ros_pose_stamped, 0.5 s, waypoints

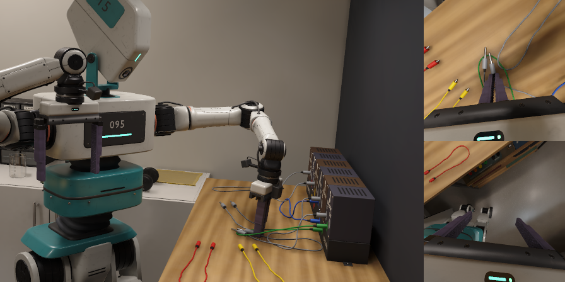R 279 -220 244, 0 0 -100, 0 -100 0, 128. L 415 337 15, -9 -2 -100, -26 96 0, 6. Base. Camera 1340 -817 552, -69 70 -18, 70 71 6
right_pose: {position: {x: 0.2795, y: -0.2203, z: 0.2440}, orientation: {x: -1.000, y: 0.000, z: 0.000, w: 0.000}}
right_gripper: {position: 0.1280}
left_pose: {position: {x: 0.4148, y: 0.3374, z: 0.0145}, orientation: {x: 0.132, y: -0.990, z: 0.005, w: 0.046}}
left_gripper: {position: 0.0059}
base: {forward: 0.0000, left: 0.0000, turn_left: 0.000}

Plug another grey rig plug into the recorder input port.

right_pose: {position: {x: 0.2793, y: -0.2209, z: 0.2439}, orientation: {x: -1.000, y: 0.000, z: 0.000, w: 0.000}}
left_pose: {position: {x: 0.4275, y: 0.3418, z: 0.0145}, orientation: {x: 0.132, y: -0.990, z: 0.004, w: 0.045}}
left_gripper: {position: 0.0000}
